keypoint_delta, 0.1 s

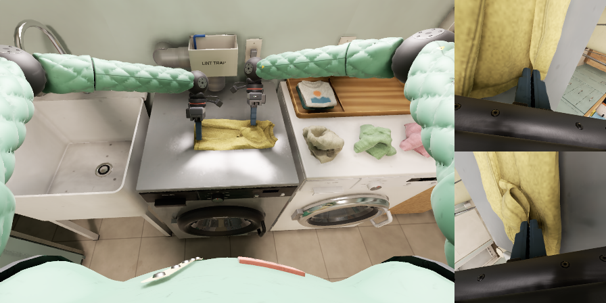R 109 684 597, 0 77 -64, 0 64 77, 2. L -114 696 530, 1 77 -64, 0 -64 -77, 2. Base. Head 0 56. Camera 722, 0 84 55, 100 0 0

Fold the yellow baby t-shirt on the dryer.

R499500500501502503501496496 L500500499500502504500496497 B500500500
